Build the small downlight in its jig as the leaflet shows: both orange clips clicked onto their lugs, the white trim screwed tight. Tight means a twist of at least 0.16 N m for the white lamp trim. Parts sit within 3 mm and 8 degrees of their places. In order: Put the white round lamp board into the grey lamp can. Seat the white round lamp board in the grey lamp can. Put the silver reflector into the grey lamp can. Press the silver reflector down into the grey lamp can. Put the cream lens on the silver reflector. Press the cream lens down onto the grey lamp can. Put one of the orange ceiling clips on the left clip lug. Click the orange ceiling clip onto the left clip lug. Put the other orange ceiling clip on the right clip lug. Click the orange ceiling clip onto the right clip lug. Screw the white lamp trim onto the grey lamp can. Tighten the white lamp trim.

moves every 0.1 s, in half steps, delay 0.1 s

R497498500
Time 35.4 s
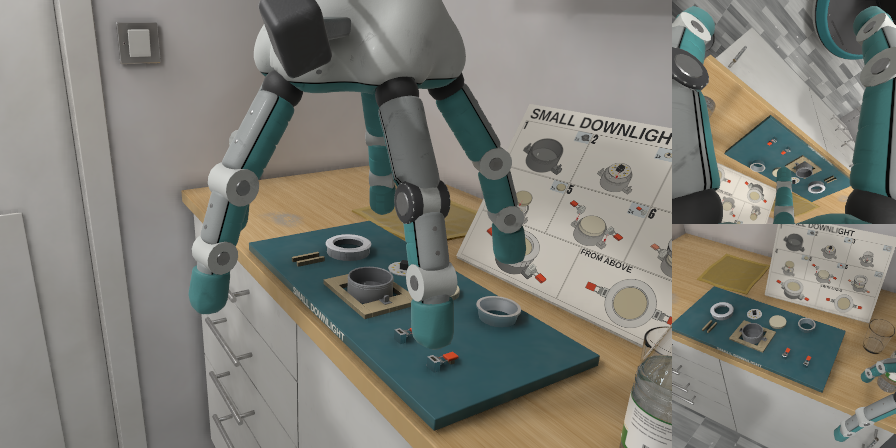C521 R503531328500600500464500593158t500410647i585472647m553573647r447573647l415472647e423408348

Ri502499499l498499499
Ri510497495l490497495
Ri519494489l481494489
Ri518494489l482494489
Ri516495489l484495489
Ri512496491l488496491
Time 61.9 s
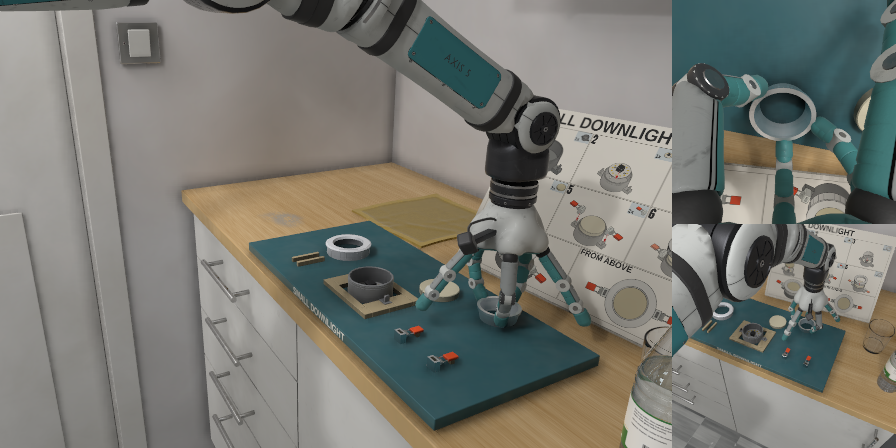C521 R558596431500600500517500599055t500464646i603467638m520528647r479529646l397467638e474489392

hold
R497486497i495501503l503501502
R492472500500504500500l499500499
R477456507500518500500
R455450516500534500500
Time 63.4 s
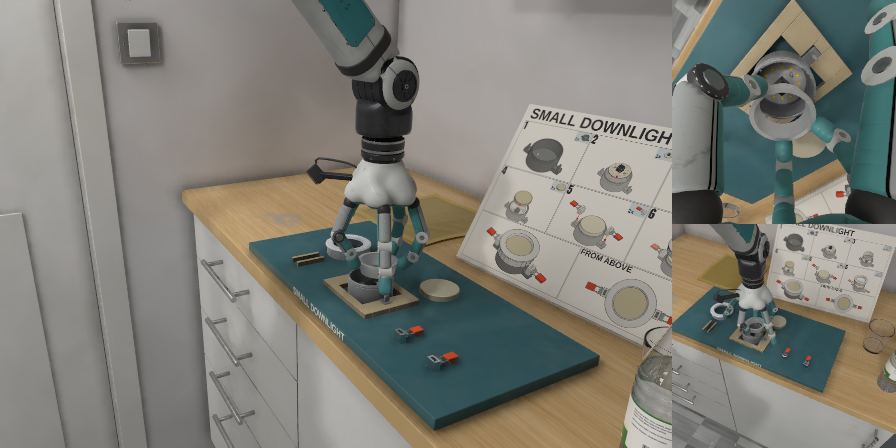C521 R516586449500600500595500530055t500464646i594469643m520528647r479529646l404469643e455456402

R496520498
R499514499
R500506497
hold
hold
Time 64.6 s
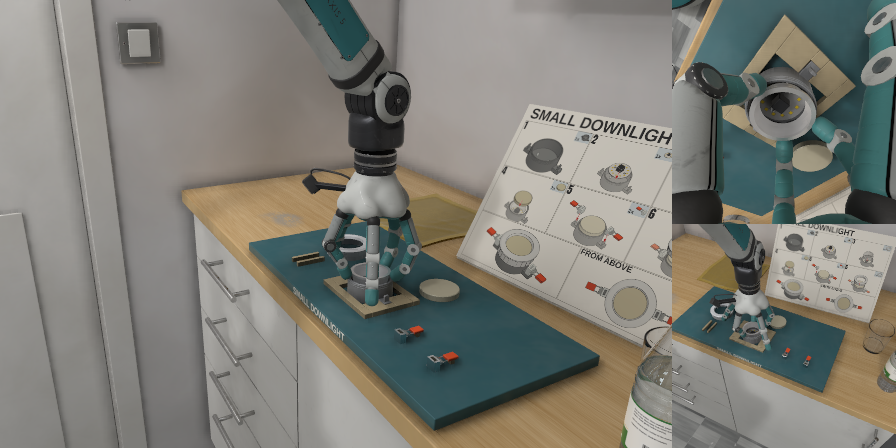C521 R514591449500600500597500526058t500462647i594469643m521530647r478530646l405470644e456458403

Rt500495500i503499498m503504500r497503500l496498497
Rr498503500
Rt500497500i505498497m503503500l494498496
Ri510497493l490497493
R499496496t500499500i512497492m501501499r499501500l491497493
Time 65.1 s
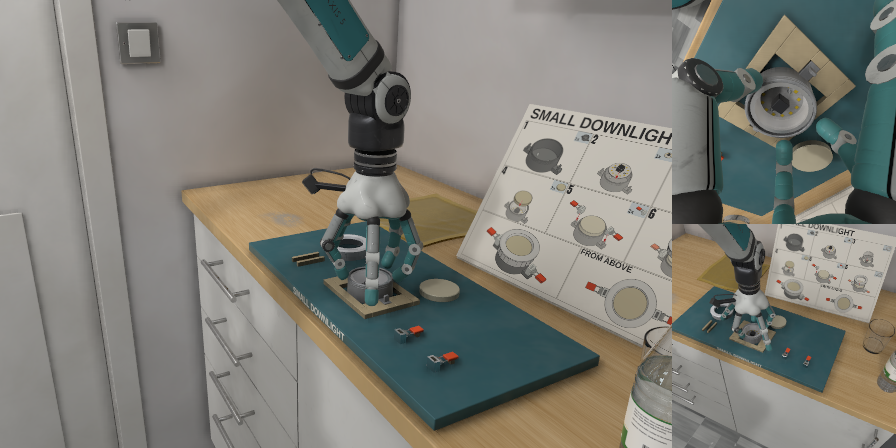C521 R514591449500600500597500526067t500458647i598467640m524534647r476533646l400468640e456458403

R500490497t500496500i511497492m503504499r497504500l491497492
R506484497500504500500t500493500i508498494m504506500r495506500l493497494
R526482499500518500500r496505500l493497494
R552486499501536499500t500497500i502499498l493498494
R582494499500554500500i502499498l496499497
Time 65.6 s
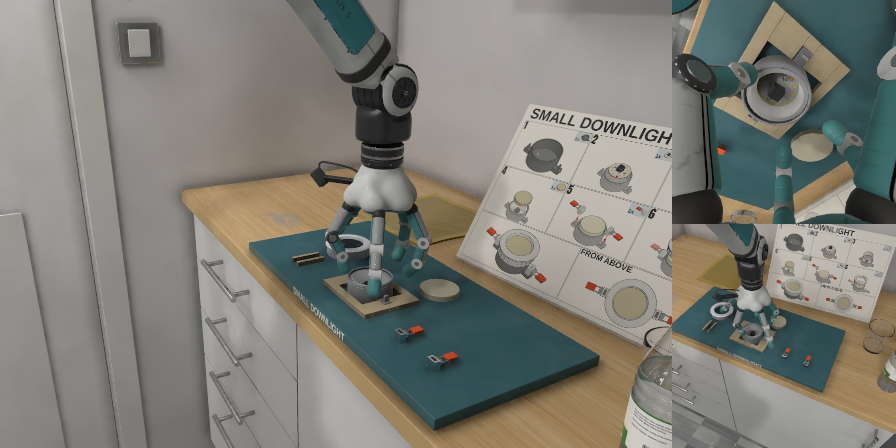C521 R518588449500600500599500517080t500451647i611464631m528539647r472539646l390464632e456458403

R601498499500566500500
R591504497500562500500
R565510498501546499500
R534512499501526499500
R513508499
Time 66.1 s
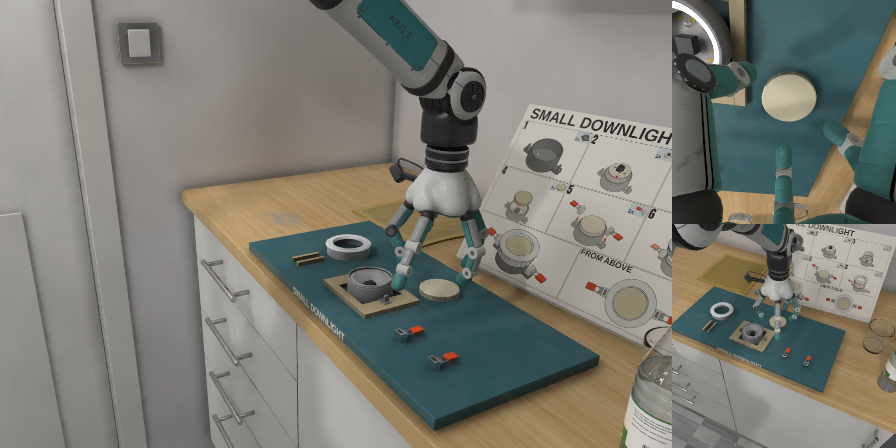C521 R540590450499600500595501468081t500451647i613463629m528540647r471539646l388464629e465474401

R501504499
hold
hold
hold
R499506496t500502500m499498500r501499500
R499514496t500505500m497496500r503496500
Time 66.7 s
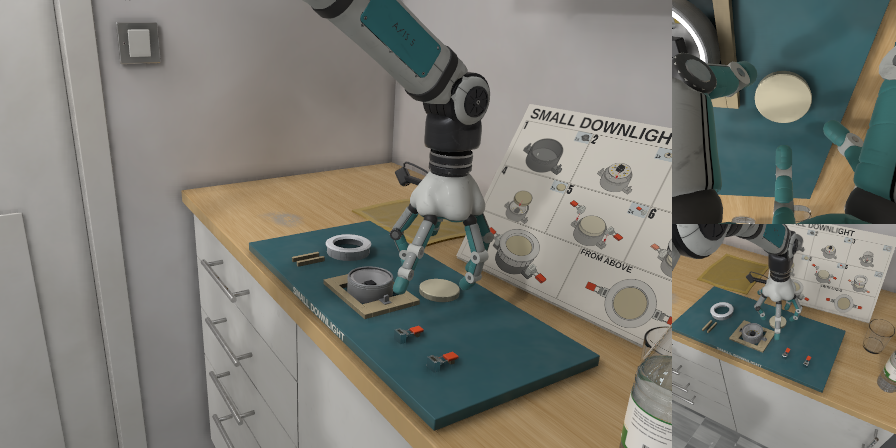C521 R541591450500600500594500466081t500451647i613463629m528540647r471539646l387463629e466477402

R499524496t500505500m497496500
R499526496t500505500m497495500r503496500
R499522496t500505500m497495500r503496500
R500512497t500505500m497495500r503496500
R499504499t500505500m497496500r503496500
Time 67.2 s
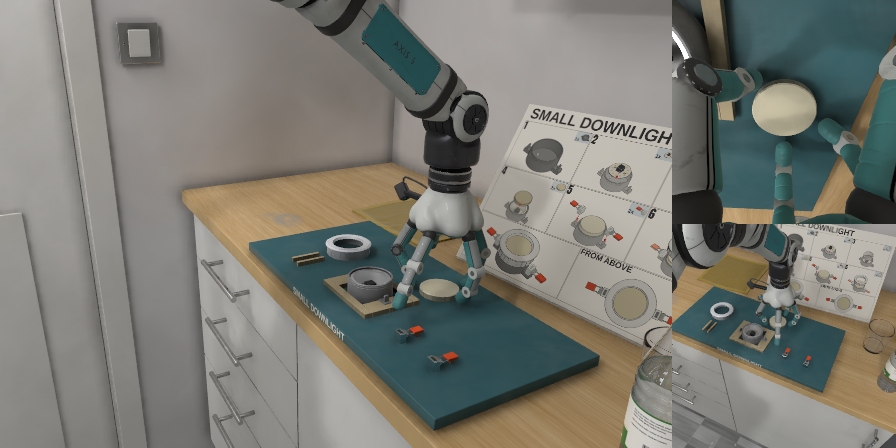C521 R541597449500600500594500466069t500458647i613463629m525534647r475535646l387463629e467481402

Rt500505500m497496500r503496500
Rt500505500m497496500r503496500
Rt500505500m497496500r503496500
Rt500505500m497496500r503496500
Rt500502499m499498499r501499499
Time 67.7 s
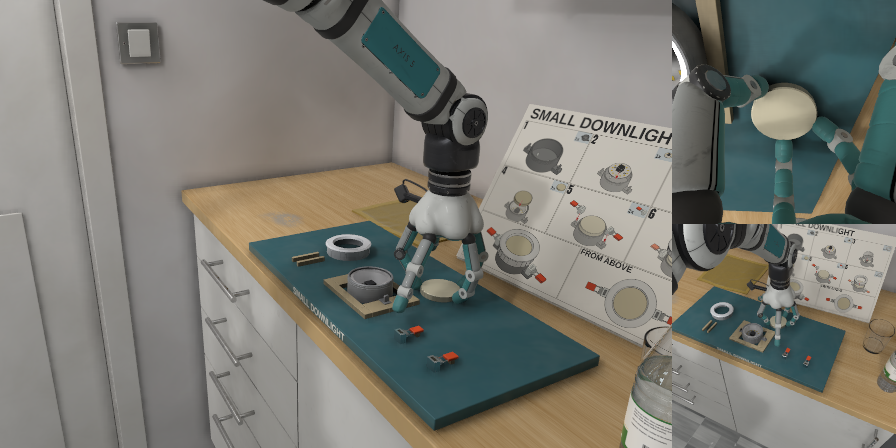C521 R541598450500600500594500466055t500465647i613463629m521529647r479529647l387463629e467482402

Rt500505498i499501501m497496498r502497499l502501502
Rt500508496i495502505m495494497r504494497l506502505
R497498497t500508497i494502505
R497488497500502500500i494502505m495494498l506502505
R492472497i494502505l506502505
R473448497500510500500i494502505l506502505
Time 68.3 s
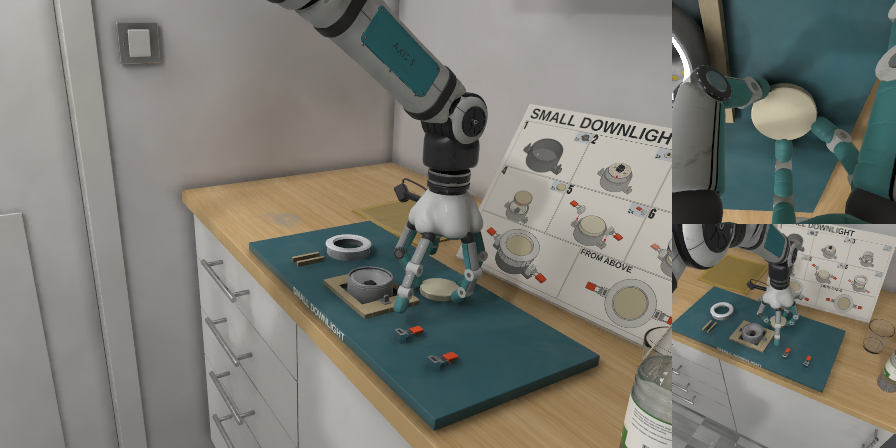C521 R540597449500600500594500465054t500466646i606466635m520529646r479529646l394466635e467481402

R446436497500520500500i494502505l506502504
R415450495500530500500i495501504l506502504
R396476494500536500500i498501502l507502504
R407494495500532500500l507502504
R431500498500524503500r505495498l507502504
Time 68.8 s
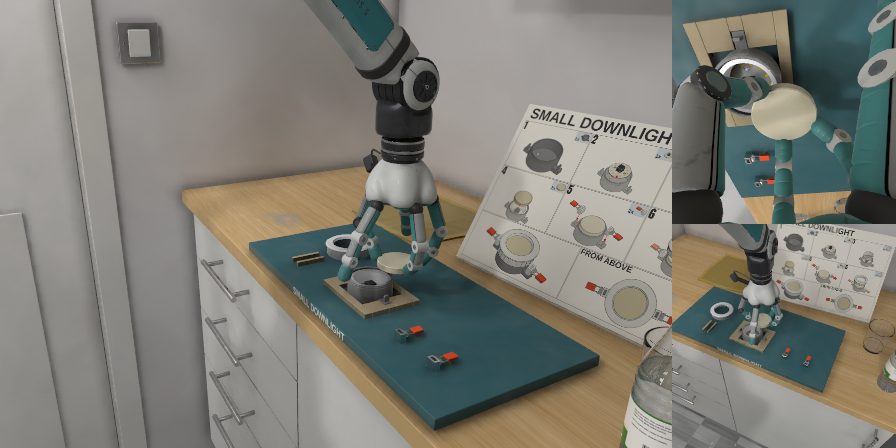C521 R521586449501600500583499444053t500466646i599468640m520529647r479528646l403469641e458461402

R462504496500514503500
R486504496i499500500l504501502
R497502497
Ri498500501m496493497
Ri495501503
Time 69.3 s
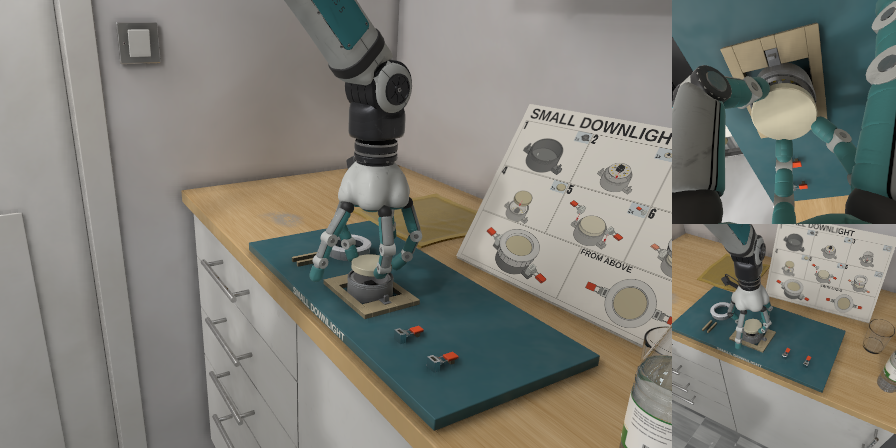C521 R514588449500600500578500437054t500466646i598468641m521529647r479529646l410471645e455456402

hold
hold
R497502497
R496506496
R496510496
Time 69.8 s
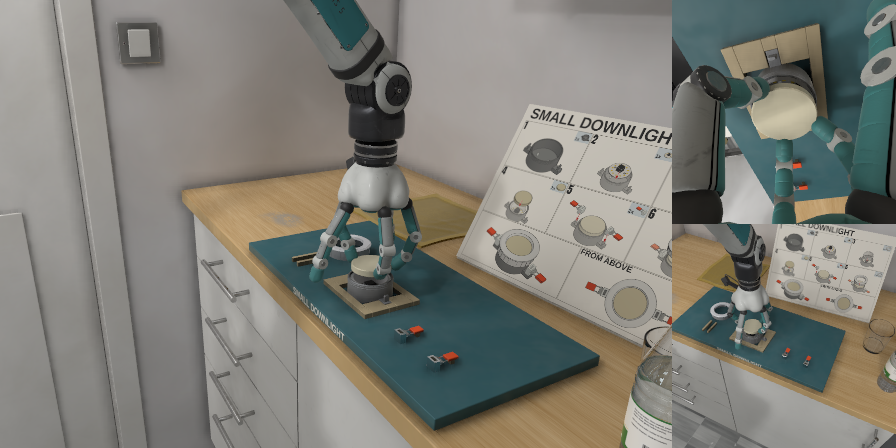C521 R514588449500600500578500438053t500466646i594469643m521528646r480529646l410471645e455456402

R499510496
R500508497
R499506499
R499502499
hold
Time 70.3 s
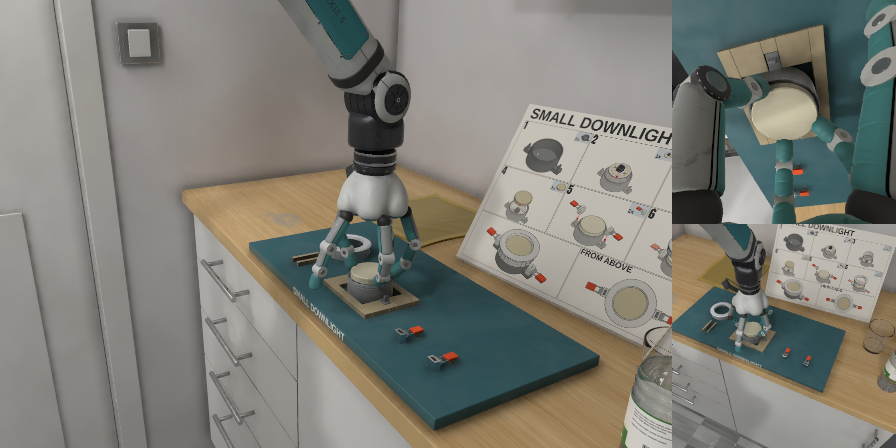C521 R514591449500600500578500438054t500466646i594469643m521528646r480529646l410471645e456458403

hold
Rt500504499m497497499r502497499
Rt500499500m500499500r500499500
R499498499501502499500m500501500r500501500
Rm501501500r500501500
R499498496500500500500t500500499m501501500r499501500
Rt500499500m501501500r499501500
Rt500495500i501500499m503504500r497504500l499500499
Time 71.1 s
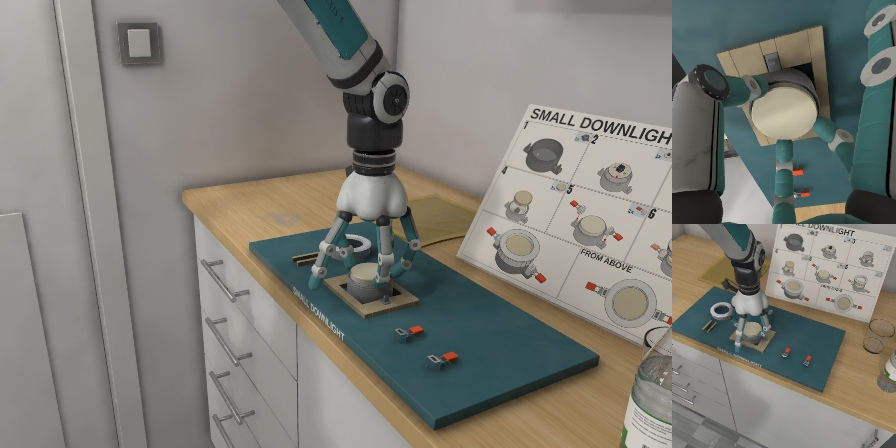C521 R514591449500600500578500437057t500464646i594469643m522530647r479530646l410471645e456458403

Rt500492500i510497493m504505500r496506500l488496493
Ri512496492r497504500l487496492
R499498499i513496491l487496492
R499496499t500502500i512496490m498498500r501498500l486495489
R499486496t500506500m496495500r503495500
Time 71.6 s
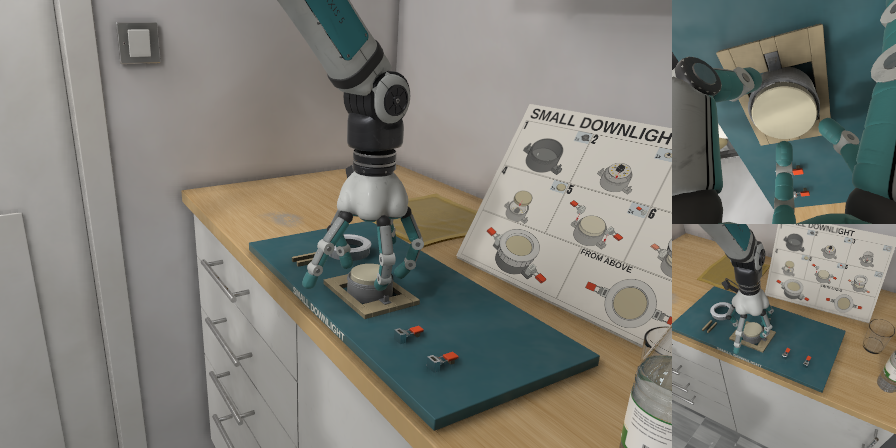C521 R514591449500600500578500437070t500457646i605466636m526535647r475535647l398467638e456458403

R500476492500502500500t500509500m494492500r505492500l493498494
R504472475500508500500t500511500m493491500r506491500
R511476455500516500500t500511500m493491500r507491500
R521486430500526500500t500503499m497497499r502497499
R525496411500532500500t500514494i496501504m491488494r508489495l503501503
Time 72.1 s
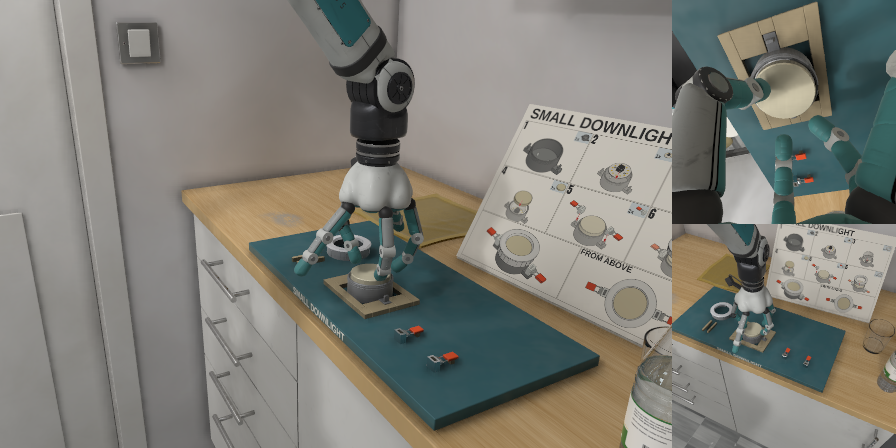C521 R516586444500600500574500433046t500469646i613463629m518525647r481525647l388464630e455454399

R527498401500534500500t500501501i500500501m498498500r501498500l499500500
R527500404500534500500t500500502m499499501r501498501
R521510422500530500500t500500501m500499500r501499500l500500499
R516520443500522500500t500517491i498501502m491487493r510487493l503501502
R509520468t500501500i501500499m500499500r501500500l499499498
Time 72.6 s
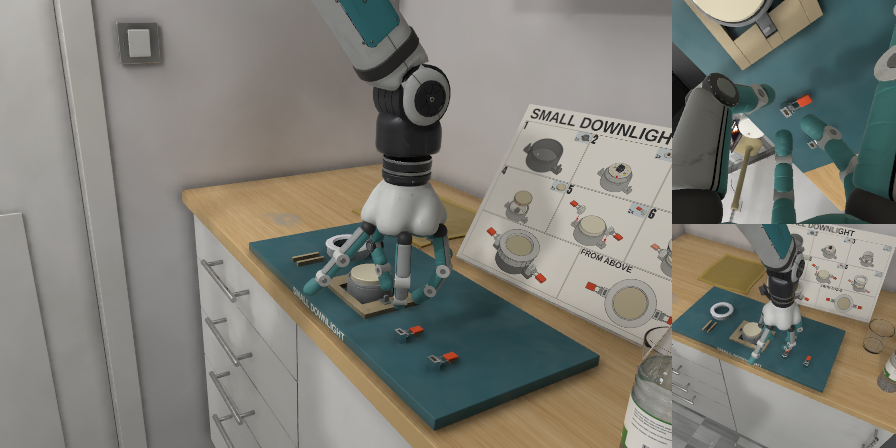C521 R522587421500600500550501414034t500474646i611464631m514520646r485520646l389464631e459451388

R502516487500504500500t500506498i499500500m497496498r503496498l498499498
R499508496t500490505i502499497m505508504r495507504l493498493
Ri504499496m504506503l493498494
Rt500493503i504499496l496499496
Rl497499497
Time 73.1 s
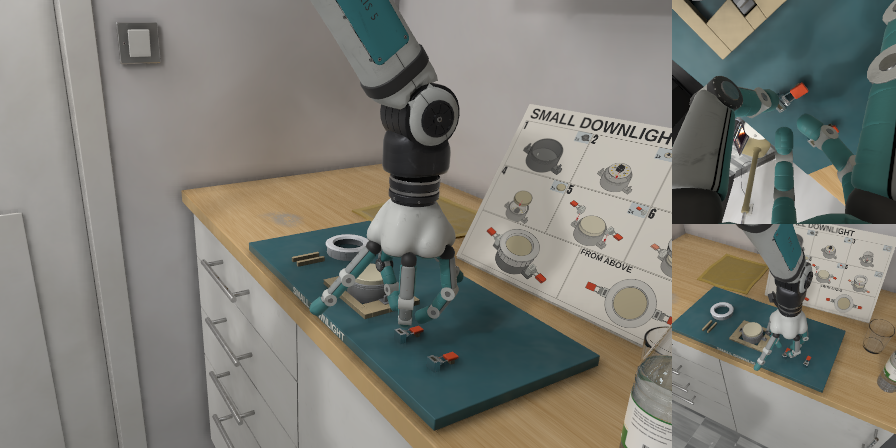C521 R524591417500600500546501411030t500477645i609465633m513518645r487519645l390464632e462453387

Rt500501501m500500501r500500501
R499506499499498499500t500505500i504499496m498497500r502497500
R500516497m497496500r503496500
R500524497500498500500t500505500m497496500r503496500
R499528496t500505500m497496500r503496500
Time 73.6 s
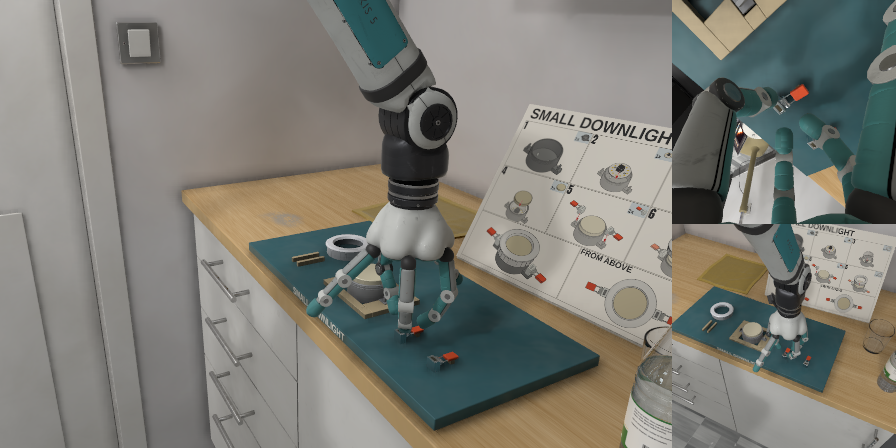C521 R524592417500600500546500411028t500478647i608465633m513518647r487518647l387463629e462454387

R499524496t500505500m497496500r503496500
R499514499t500505500m497495500r503496500
Rt500505500m497495500r503496500
Rt500505500m497495500r502497500
Rt500501499m499499499r501498499
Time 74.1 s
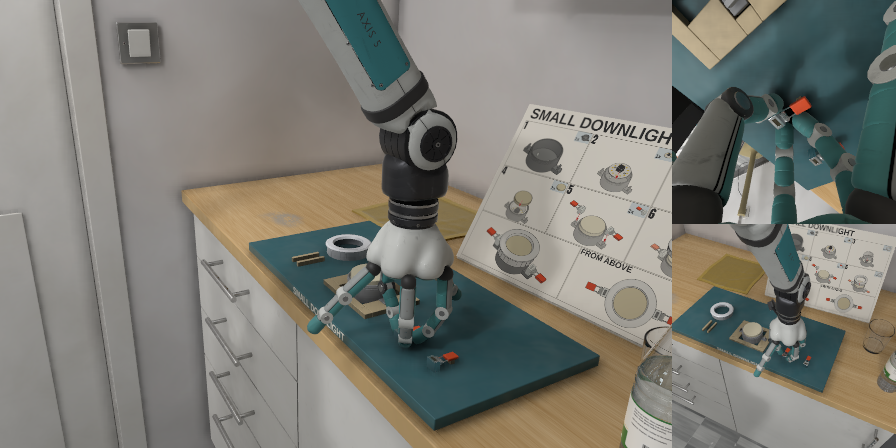C521 R524598417500600500547500412015t500486647i609465633m509513647r491514647l387463629e464457388

Rt500504497i503499497m498497497r502495497l502500502
Rt500507496i499500500m496495496r504493496l506502505
Ri496501503
Rt500506497i495501504l506502505
Ri497501502m498496498l506502505
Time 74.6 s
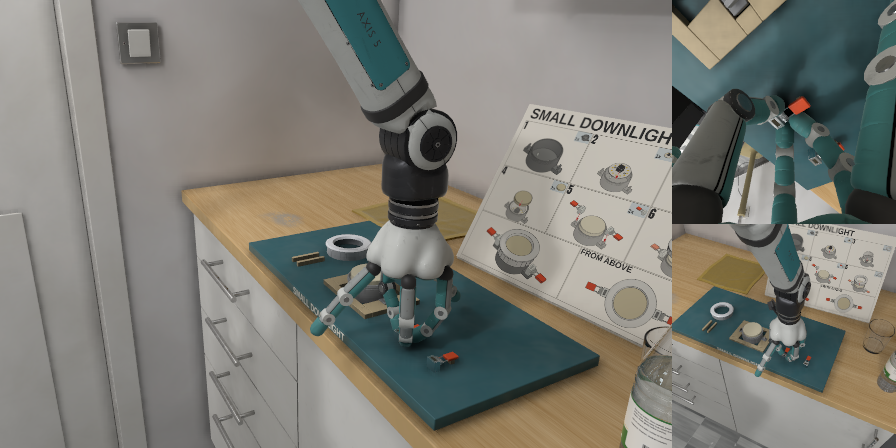C521 R524598417500600500547500412012t500487646i605466636m508511646r492513647l392465633e464457388

R499496496i498500501l506502505
R499486499500498500500i499500501l506502504
R497474503500494500500r502493497l506502504
R492456515500482500500l506502504
R485446532500464500500i501500499l507502504
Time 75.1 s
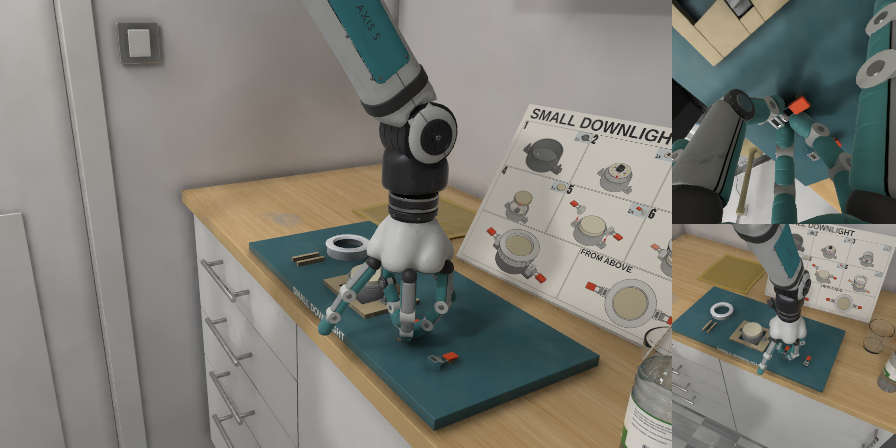C521 R524595417500600500549500413012t500487646i599468641m508511646r492513647l400468640e463455388

R477458555500444500500
R472480571500428500500i499501501r503494496
R470494578500420500500i497501502l503501501
R469498579501418501500
R469498579501416501500i499500500l503501501
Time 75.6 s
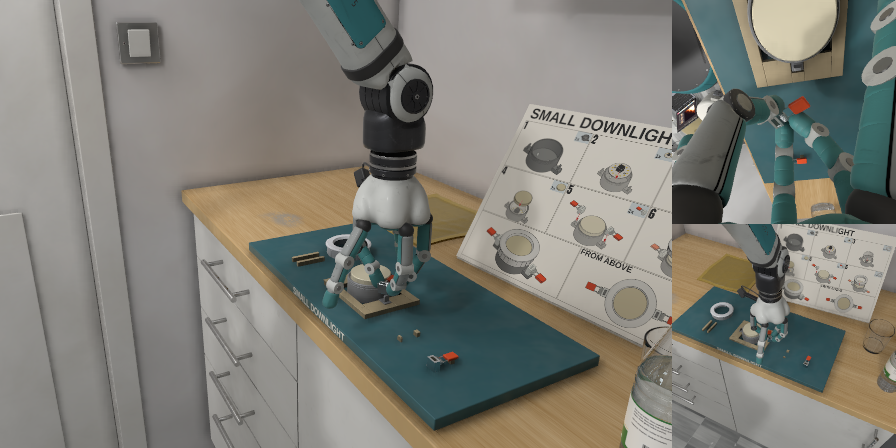C521 R518587433500600499587499450012t500487647i599468641m508511646r492512647l408470644e457452394

R469498579500416500500i499500500l502501501
R469498579501418499500
R469500573501422501500i497501502m499497498
R475498560501436501500i496502502
R483500544501454499500
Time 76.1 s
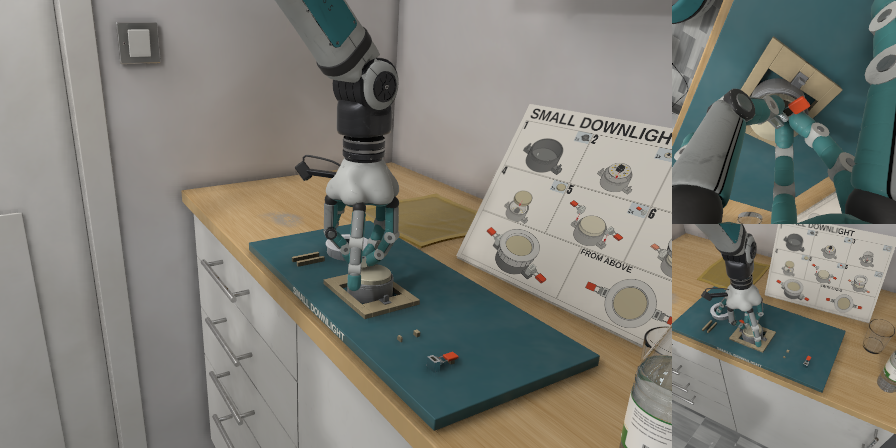C521 R510587454500600500597500524012t500487647i596469642m508511646r492512646l411471645e452456405

R490510522501476499500
R494518505501490501500i497501501r502494497
R499518499
R500516497
hold
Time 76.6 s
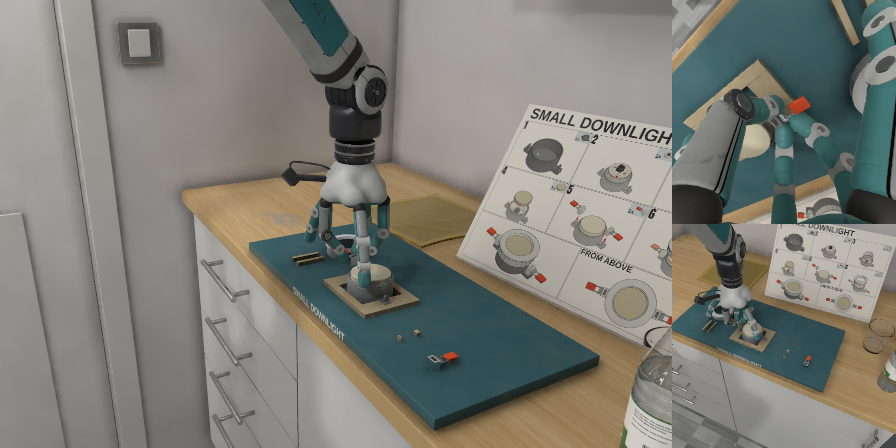C521 R508591461500600500589500546012t500487647i590471645m508511646r492512646l411471645e452460409

hold
hold
hold
R500502497
R500504497499498499500
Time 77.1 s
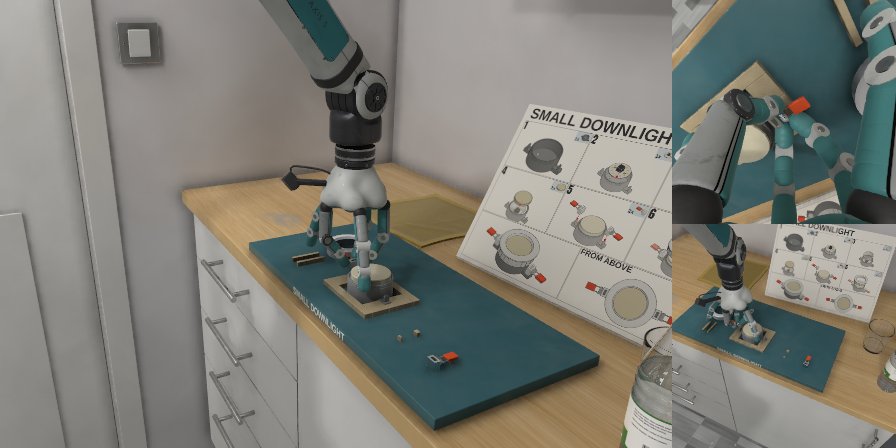C521 R508592461500600500589500545012t500487647i590471645m508511646r492512646l411471645e452460409

R499504499
R499504499t500507496m499497499
R500504494
R500502492
R500502492
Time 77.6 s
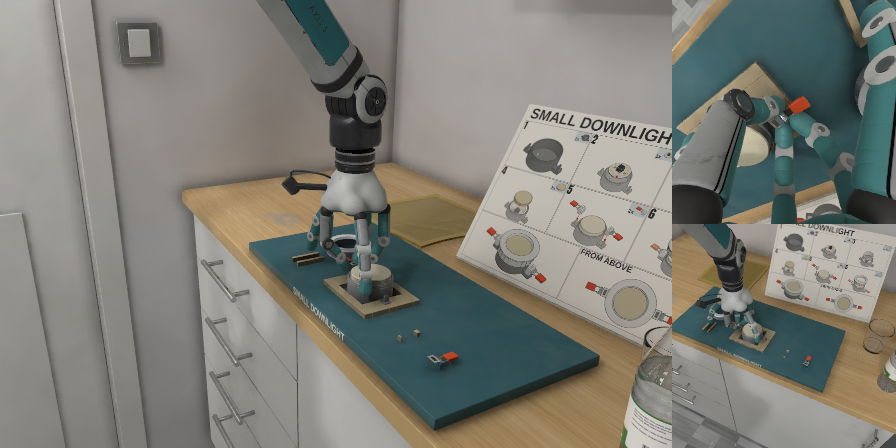C521 R508594461500600500589500546012t500487646i590471645m508511646r492512646l411471645e453462409

R500502494
R500504497
R497506500
R497504500
R499500499
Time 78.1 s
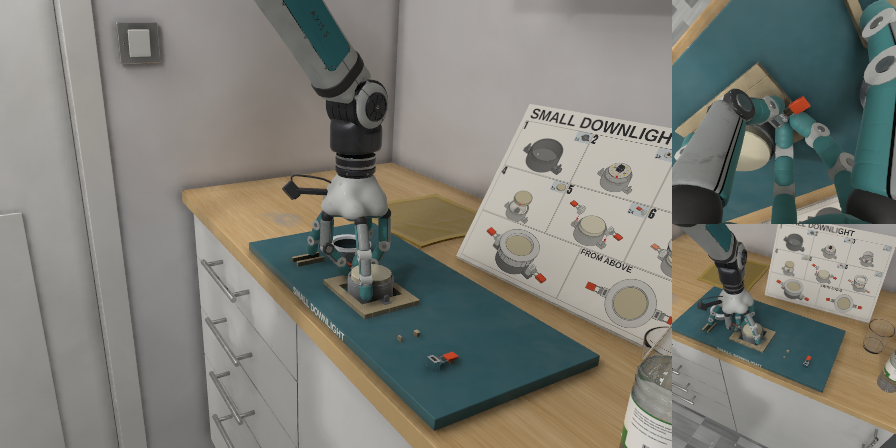C521 R508595460500600500589500546012t500487646i590471645m508511646r491513646l411471645e453463409

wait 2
Rt500503498m500498499r501497498
Rt500499500m499500500r500499500
Rm500501500r500501500
Rm501501500r499501500
Rt500500499m501501500
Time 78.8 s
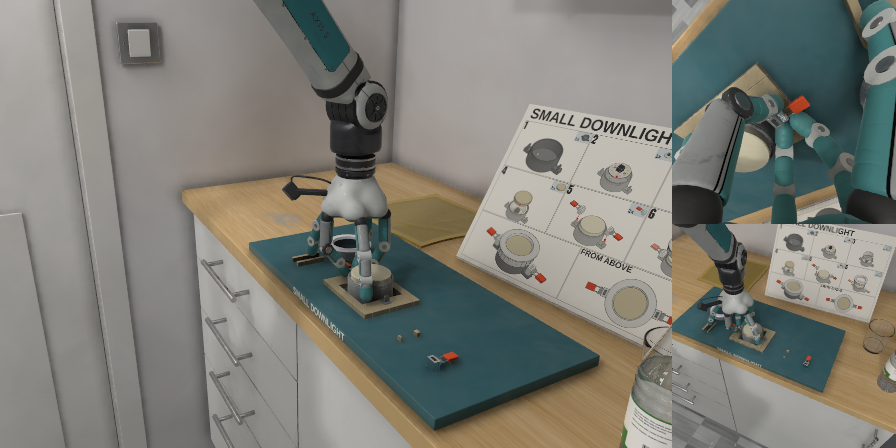C521 R508595460500600500589500546014t500485647i590471645m508512647r491514647l411471645e453463410

Rt500499500m501501500r499501500
Rt500494500i502499499m503504500r497504500l498499499
Rt500494500i511496494m504504500r497504500l488496493
Ri513496492r498502500l487496492
Ri513496492m502502500l487496492
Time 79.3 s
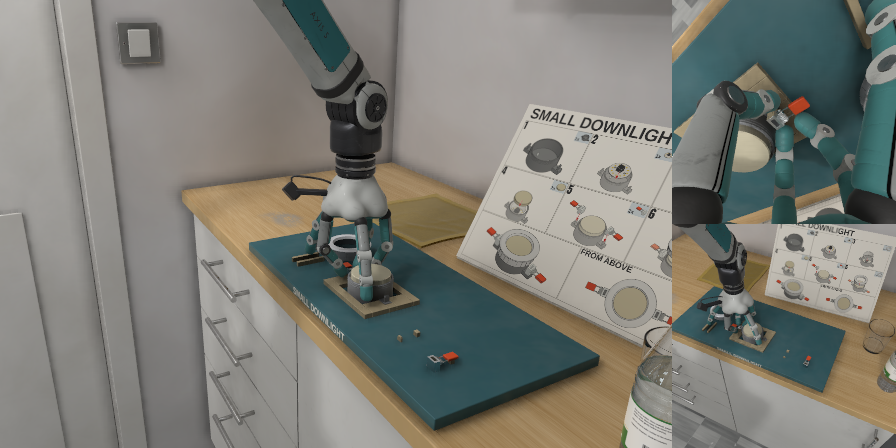C521 R508595460500600500589500546024t500480646i595469642m511515646r488517647l405469642e453463410

R499494499i512496491l489496492
R499486499i509497493l491497494
R500480497i507497494l492497494
R503478497i505498496
R511482498
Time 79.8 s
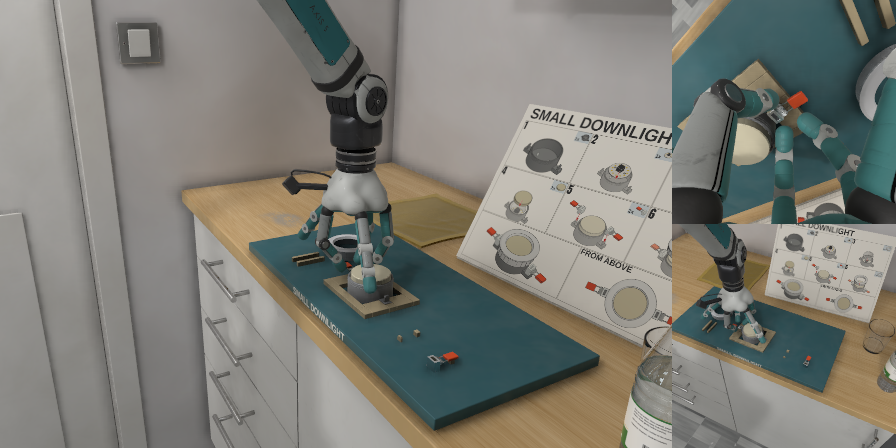C521 R508593460500600500589500546026t500479646i611464631m512517646r488517647l388464630e453461409

R524490500l499500499
R525498501
R516504499l498499498
R507506499
R502510496
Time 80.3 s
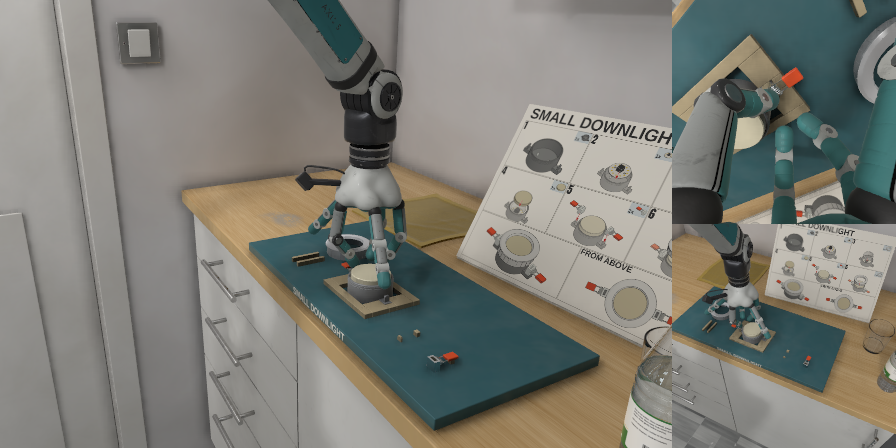C521 R513592461500600500589500546026t500479646i613463629m513517646r488517647l389464631e454463409

R500514497l499500499
R500522497
R500530497t500499502
R500534497l498500498
R501538499t500497503
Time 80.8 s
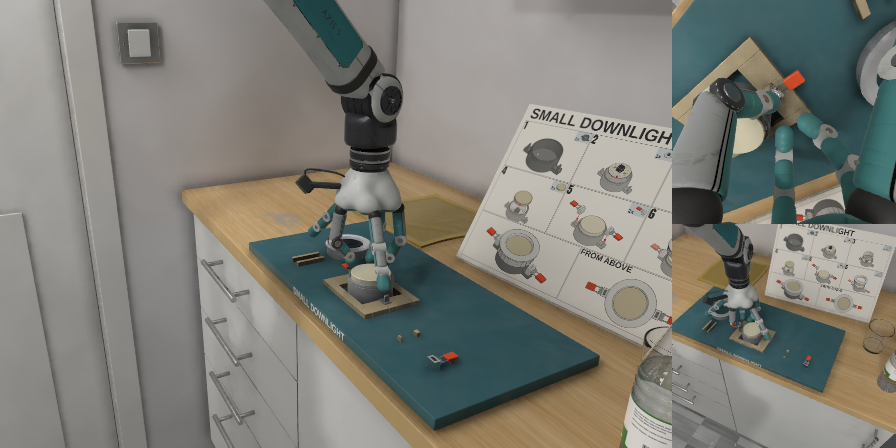C521 R513593461499600499589501546024t500481644i613463629m513517646r488517647l389464631e455466409

Rt500496504
Rt500494505l497499497
Rt500494506
Rt500493506
R504530499t500487506m502504500r497503500l498499498
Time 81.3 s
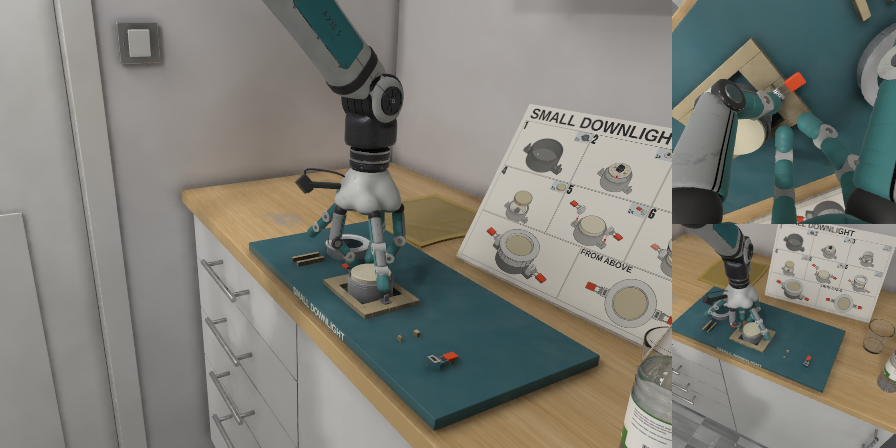C521 R513593461499600499589502546024t500482644i613463629m513517646r488517647l388464630e456467410

R503520497t500486505
R502500496t500485505
R499470493t500486505l500500499
R501454480503510497500
R507458459503526497500t500501499
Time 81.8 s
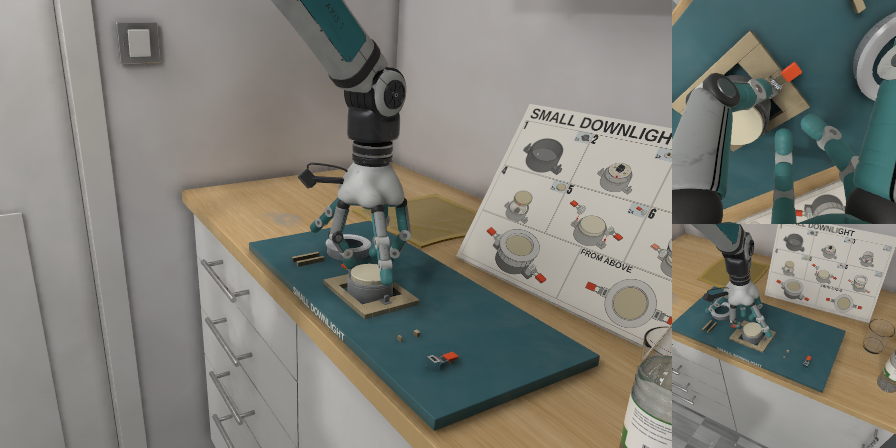C521 R514589461499600499589501546039t500467650i613463629m514520646r485520647l388464630e455464409

R517478432503548497500t500507497l498499498
R529492410503566500500t500508497l498499498
R533498393503578500500
R533500387503582500500l496499496
R533498387503582500500
